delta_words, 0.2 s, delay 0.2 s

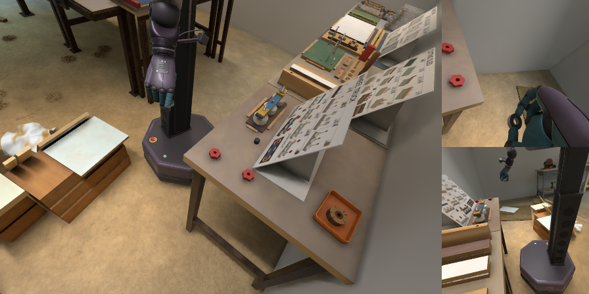R -82 449 489, 0 100 0, 4 0 -100, 11, tips 17 29 106, 18 64 108, 6 45 65, -10 43 57, -22 41 53. Base. Camera 1412, 13 78 61, 99 -17 0

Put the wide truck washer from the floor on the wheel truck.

R right 107 down 1 away 22 ccw 10 close 11t500502499i501494497m500499501r500500500l500500500 B500500500
